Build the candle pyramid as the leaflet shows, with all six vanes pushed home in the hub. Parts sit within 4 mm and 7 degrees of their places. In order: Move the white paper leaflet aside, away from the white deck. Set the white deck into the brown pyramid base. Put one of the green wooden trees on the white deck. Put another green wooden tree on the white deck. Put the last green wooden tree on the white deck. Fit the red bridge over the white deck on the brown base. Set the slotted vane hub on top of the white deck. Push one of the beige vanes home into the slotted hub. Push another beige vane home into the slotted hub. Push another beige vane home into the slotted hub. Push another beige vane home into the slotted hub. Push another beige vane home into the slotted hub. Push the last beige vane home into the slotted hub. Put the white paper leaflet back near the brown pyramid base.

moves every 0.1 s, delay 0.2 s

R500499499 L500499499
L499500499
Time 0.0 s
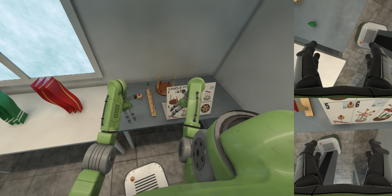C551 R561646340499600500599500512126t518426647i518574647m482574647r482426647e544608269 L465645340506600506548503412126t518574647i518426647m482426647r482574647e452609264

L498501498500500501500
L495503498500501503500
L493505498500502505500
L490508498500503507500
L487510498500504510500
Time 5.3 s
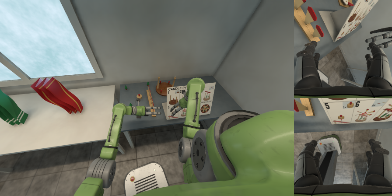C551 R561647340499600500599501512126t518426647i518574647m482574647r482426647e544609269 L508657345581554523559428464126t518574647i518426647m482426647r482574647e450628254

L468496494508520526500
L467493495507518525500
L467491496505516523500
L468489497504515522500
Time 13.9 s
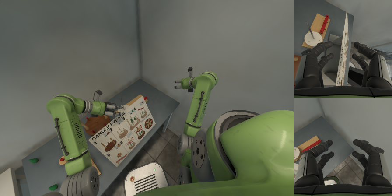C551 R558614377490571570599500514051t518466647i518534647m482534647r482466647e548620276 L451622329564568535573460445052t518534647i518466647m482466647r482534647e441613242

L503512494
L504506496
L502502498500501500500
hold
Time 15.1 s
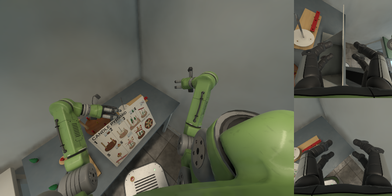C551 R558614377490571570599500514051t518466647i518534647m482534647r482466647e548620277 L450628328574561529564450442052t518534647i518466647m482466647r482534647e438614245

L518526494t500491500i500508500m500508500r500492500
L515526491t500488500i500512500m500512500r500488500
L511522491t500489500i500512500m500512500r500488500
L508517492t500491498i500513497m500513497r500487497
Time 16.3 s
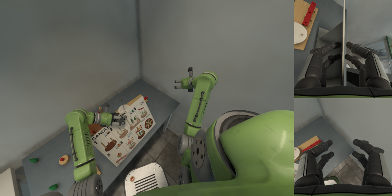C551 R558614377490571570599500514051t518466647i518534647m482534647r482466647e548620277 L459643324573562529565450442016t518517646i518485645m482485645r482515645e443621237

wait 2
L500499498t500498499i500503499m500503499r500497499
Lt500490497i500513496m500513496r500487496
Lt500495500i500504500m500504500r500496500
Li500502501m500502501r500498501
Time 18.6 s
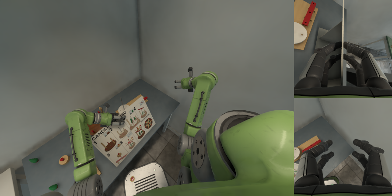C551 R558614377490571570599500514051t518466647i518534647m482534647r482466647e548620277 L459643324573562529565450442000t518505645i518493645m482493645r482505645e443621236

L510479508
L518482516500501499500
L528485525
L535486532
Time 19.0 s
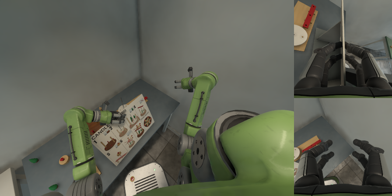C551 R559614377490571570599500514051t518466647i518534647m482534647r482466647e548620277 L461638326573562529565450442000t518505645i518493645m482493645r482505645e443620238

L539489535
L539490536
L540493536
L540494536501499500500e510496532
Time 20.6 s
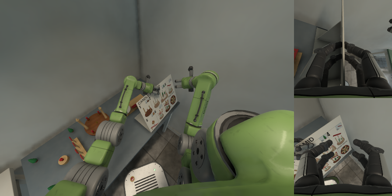C551 R558613376490571570599500514051t518466647i518534647m482534647r482466647e547619276 L520638380574561528564450442000t518505645i518493645m482493645r482505645e459604286

hold
L499500498
hold
hold
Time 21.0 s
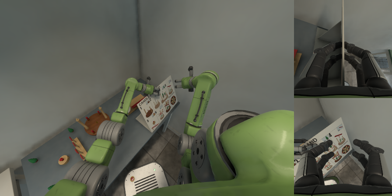C551 R558613376490571570599500514051t518466647i518534647m482534647r482466647e548619276 L520641381574561529564450442000t518505645i518493645m482493645r482505645e459604287

hold
L499500499t500478487i500533479m500533479r500470480
Lt500492497i500512495m500512495r500489495
Lt500501500i500500501m500500501r500501500
L500499498t500501500i500499500m500499500
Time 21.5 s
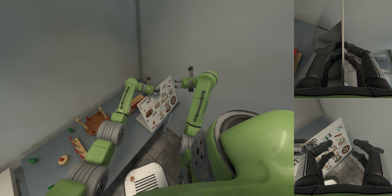C551 R558613376490571570599500514051t518466647i518534647m482534647r482466647e548619276 L520641381574561529564450442000t518505645i518493645m482493645r482505645e459605287

Lt500501499i500499499m500499499r500501499
Lt500501499i500498499m500498499r500501499
Lt500506500i500495500m500495500r500506500
Lt500513500i500487500m500487500r500513501
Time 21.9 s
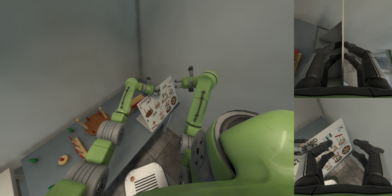C551 R558613376490571570599500514051t518466647i518534647m482534647r482466647e548619276 L520641381574561529564450442002t518507646i518490646m482490646r482508645e459604287

Lt500513501i500485500m500485500r500513501
Li500491501m500491501
Li500498501m500497501
hold
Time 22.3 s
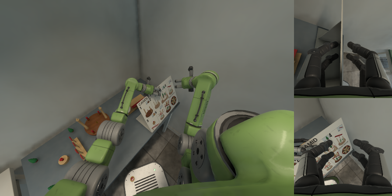C551 R558613376490571570599500514051t518466647i518534647m482534647r482466647e548619277 L520641381574561529564450442026t518520646i518478646m482478646r482519646e459604287

Lm500502500
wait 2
L495490502
L491481505
L490476507
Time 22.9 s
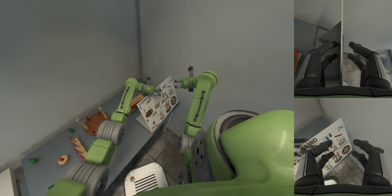C551 R558613376490571570599500514051t518466647i518534647m482534647r482466647e548619276 L520641381574561529564450442028t518522647i518478647m482478647r482521646e459604287

L490477507
L486477508
L480478510501499501500
L467487511502498504500
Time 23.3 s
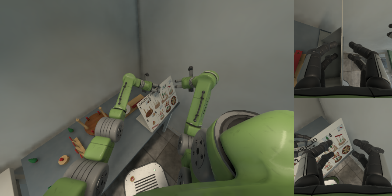C551 R558613376490571570599500514051t518466647i518534647m482534647r482466647e548619276 L517633384574561529564450442028t518522647i518478647m482478647r482521646e458600290

L453497510503496506500
L444507503504494508500
L442514493505493510500
L444519481506492511500
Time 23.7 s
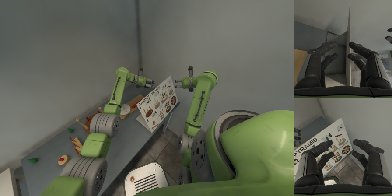C551 R558613376490571570599500514051t518466647i518534647m482534647r482466647e547619276 L503628389570564533568455443028t518522647i518478647m482478647r482522646e453596292

L448520471507492512500
L453521463507491512500
L458521458507491512500
L464521452507492511500
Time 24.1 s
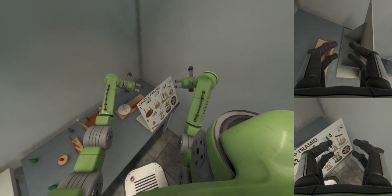C551 R559613376490571570599500514051t518466647i518534647m482534647r482466647e548619276 L480636383555570545580471448028t518522647i518478647m482478647r482521646e447607279

L471520447506492510500
L480518445506493509500
L487515448506494508500
L493511458504496506500
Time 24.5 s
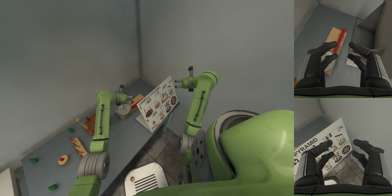C551 R559613377490571570599500514051t518466647i518534647m482534647r482466647e548619277 L464644365537572558589489456028t518522647i518478647m482478647r482521646e446620254

L498508470502497504500
L500504485
hold
L500500499
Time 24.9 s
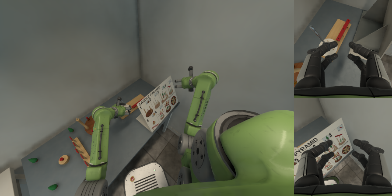C551 R558613377490571570599500514051t518466647i518534647m482534647r482466647e548619278 L460649349527571565593500462028t518522647i518478647m482478647r482521646e447625234

hold
hold
R500502498e500504500 L500502498e500504500
R500509498e500510501 L500509499e500511500
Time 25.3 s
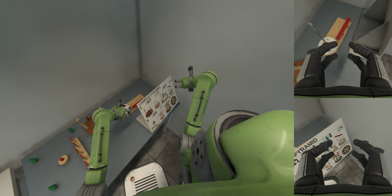C551 R558613377490571570599500514051t518466647i518534647m482534647r482466647e548619277 L460650347526571565593500463028t518522647i518478647m482478647r482521646e447625232

R500517499e500518501 L500517499e500518500
R500523499e500522500 L500523500e500522500
R499528499e499525498 L500528499e500524499
R499526499e499525498 L500527499e500524499
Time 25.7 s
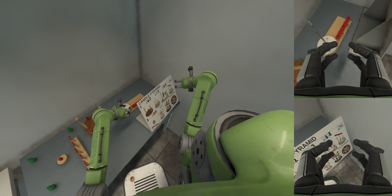C551 R558613377490571570599500514051t518466647i518534647m482534647r482466647e548619277 L460650347526571565593500463028t518522647i518478647m482478647r482521646e447625232

R500524498e500524499 L499525498e500524499
R500521498e500523501 L499521499e500524500
R500522498e500523501 L500521499e500524500
R499523499e500523500 L500523499e500524500
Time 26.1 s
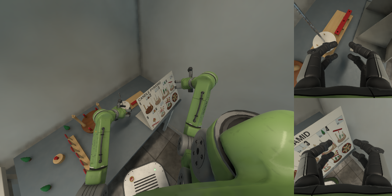C551 R558615377490571570599500514051t518466647i518534647m482534647r482466647e548620276 L460651347526571565593500463028t518522647i518478647m482478647r482521646e447625231

R500522499e500523501 L500523499e500523500
R500521499e500523501 L500522499e500523500
R500520499e500522501 L500520499e500522500
R499516499e501519502 L499516499e500521501
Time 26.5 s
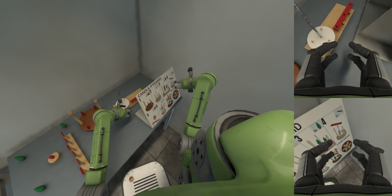C551 R559614377490571570599500514051t518466647i518534647m482534647r482466647e548621277 L460651347526571565593500463028t518522647i518478647m482478647r482521646e447627232

R499509499e501513503 L499508499e500514501
hold
L500500499
hold
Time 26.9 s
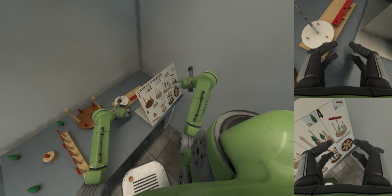C551 R558613377490571570599500514051t518466647i518534647m482534647r482466647e548619277 L460649347526571565593500463028t518522647i518478647m482478647r482521646e447625232

hold
hold
L494494499508498498500
L486488500516496496500
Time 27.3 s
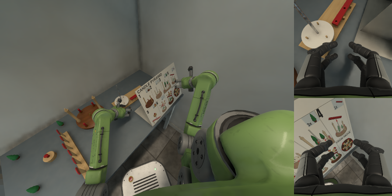C551 R558613377490571570599500514051t518466647i518534647m482534647r482466647e548619277 L460650347526571565593500463028t518522647i518478647m482478647r482521646e447625232

R500499498 L479482500523494494500
L476478502528494492500
L475477505531494491500
L475478510531494490500
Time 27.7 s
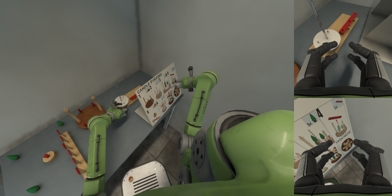C551 R558613377490571570599500514051t518466647i518534647m482534647r482466647e548619277 L453642349526547584595502469028t518522647i518478647m482478647r482521646e448629221

L478481517529494491500
L482486522525495492500
L489493521516497495500
L495498517508498497500
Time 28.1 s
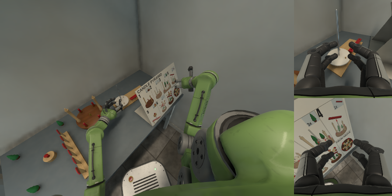C551 R558613377490571570599500514051t518466647i518534647m482534647r482466647e548619278 L445634354523511597597501477028t518522647i518478647m482478647r482521646e449634219

L500500510
L502500505
hold
hold
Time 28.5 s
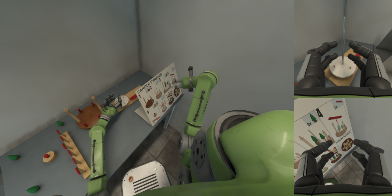C551 R558613377490571570599500514051t518466647i518534647m482534647r482466647e548619277 L443633361521500598598500479028t518522647i518478647m482478647r482521646e448638224

hold
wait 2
L502501509t500495500i500505500m500505500r500496501
L504502519
L505502522t500495500i500506500m500505500r500496500
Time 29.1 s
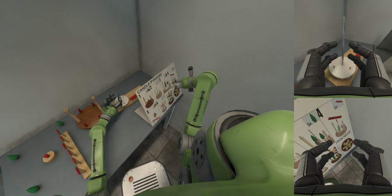C551 R558613377490571570599500514051t518466647i518534647m482534647r482466647e548619277 L443633361521500598598500479028t518522647i518478647m482478647r482521646e448638225

L504502518t500497499i500506498m500505498r500495498
L503501511500500501500t500489495i500517493m500517493r500483493
L502500505t500497499i500505498m500505498r500495498
Lt500492497i500511496m500511496r500489496
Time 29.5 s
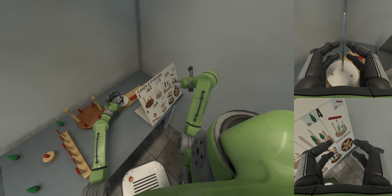C551 R558613377490571570599500514051t518466647i518534647m482534647r482466647e548619277 L445634370521500598598500479015t518516646i518485646m482484646r482516646e446638232

Lt500506503i500491504m500492504r500507504
hold
hold
Lt500502501r500504501
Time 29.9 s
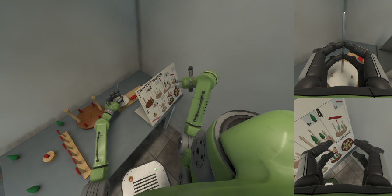C551 R558613377490571570599500514051t518466647i518534647m482534647r482466647e548619277 L445634371521500598598501479004t518511645i518491644m482491644r482509644e446638234

hold
L499499499
hold
hold
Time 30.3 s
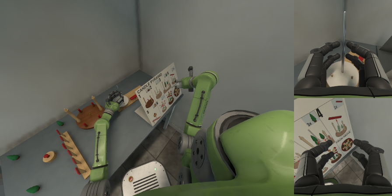C551 R558613377490571570599500514051t518466647i518534647m482534647r482466647e548619277 L445634371521500598598501479015t518515647i518485647m482485647r482515647e446638234

hold
hold
hold
hold
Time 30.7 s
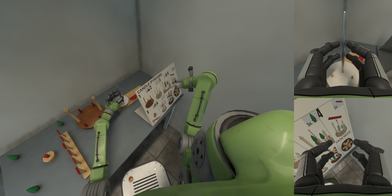C551 R558613377490571570599500514051t518466647i518534647m482534647r482466647e548619277 L445634371521500598598501479015t518515647i518484647m482485647r482515647e446638234

hold
hold
Lt500496500i500504500m500504500r500496500
Lt500495500i500505500m500505500r500495500
Lt500495500i500505500
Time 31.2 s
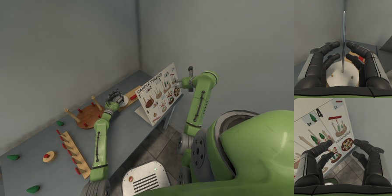C551 R558613377490571570599500514051t518466647i518534647m482534647r482466647e548619277 L445634371521500598598501479015t518515647i518484647m482485647r482515647e446638234

Lt500495500i500505500m500505500r500495500
Lt500495500i500505500m500505500r500495500
Lt500499499i500502499m500502499r500499499
Lt500496498i500507497m500507497r500494497
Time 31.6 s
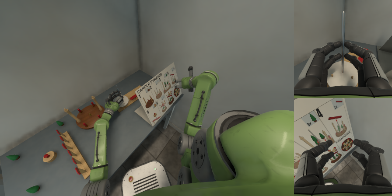C551 R558613377490571570599500514051t518466647i518534647m482534647r482466647e548619277 L445634371521500598598501479006t518510647i518489647m482489647r482511647e446638234

Lt500495497i500508496m500507496r500493496
Lr500493497
hold
hold
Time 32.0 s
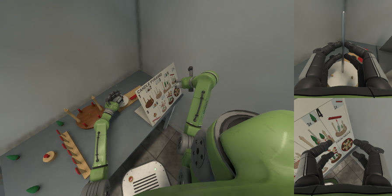C551 R558613377490571570599500514051t518466647i518534647m482534647r482466647e548619277 L445634371521500598598501479004t518510647i518490647m482490646r482510646e446638234

L500493499t500494498i500509497m500508497r500492497
L500487499t500491496i500514494m500513495r500487495
L500484499t500490495i500515493m500514494r500486494
L500484499
L500482499
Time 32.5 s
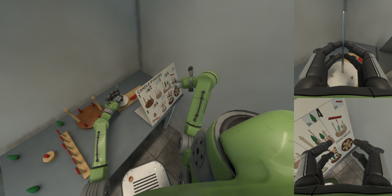C551 R558613377490571570599500514051t518466647i518534647m482534647r482466647e548619277 L445631371521500598598501479003t518509647i518490647m482491646r482510646e446637234

L499481497
L498479490501497500500
L497477481501493500500
L495478469500489500500
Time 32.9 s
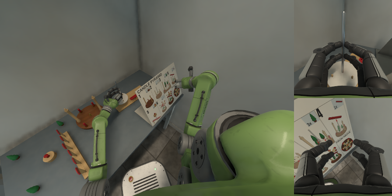C551 R558613377490571570599500514051t518466647i518534647m482534647r482466647e548619277 L445625371521500598598500479003t518509646i518491646m482491646r482510646e446635234

L493478462500487500500
L493481461500487499500
L493485465501487500500e502481463
L491489468501487500500e500491468
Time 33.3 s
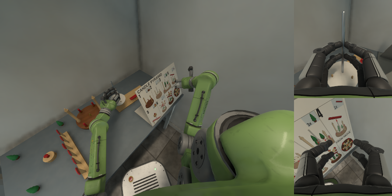C551 R558613377490571570599500514051t518466647i518534647m482534647r482466647e548619277 L442616360507500600600501493003t518509646i518491646m482491646r482509646e448630222

L489491469501487500500e498500472
L482494467500485500500
L473494464500482500500
L463498465501479500500
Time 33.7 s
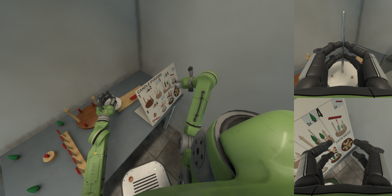C551 R558613377490571570599500514051t518466647i518534647m482534647r482466647e548619278 L438610344487500599599500513003t518509646i518491646m482491646r482509646e448625205

L456503469501478500500
L451508477501478500500
L449513485500480500500
L449517498500483500500
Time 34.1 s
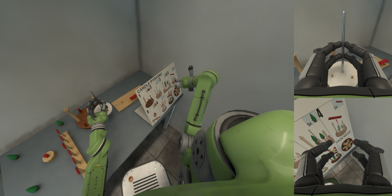C551 R558612377490571570599500514051t518466647i518534647m482534647r482466647e548619278 L424610332463500593593500537003t518509646i518491646m482491646r482509646e448627199

L451520509499486500500
L458520518499491500500
L468519523500495500500
L477515522
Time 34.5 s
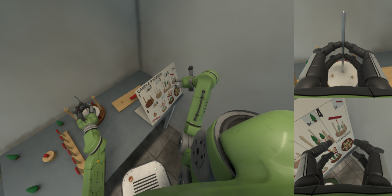C551 R558612377490571570599500514051t518466647i518534647m482534647r482466647e548619278 L403616330443499582582500557003t518509646i518491646m482491646r482509646e451632204

L485511517
L491506510
L495504504
L498501501
